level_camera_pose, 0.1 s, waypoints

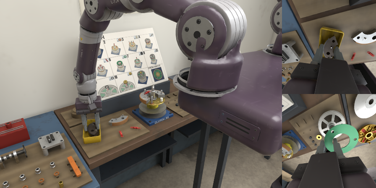R 278 380 988, 0 100 0, 93 0 38, 29. L -202 487 696, -1 100 0, 98 1 21, 37. Base. Camera 532, 0 44 90, 100 1 0
R570595497500600500593500538029 L449622424499600500598501521037 B500500500

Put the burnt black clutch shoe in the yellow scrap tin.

R570595497501600500592499539000 L449624424500600500598500520000
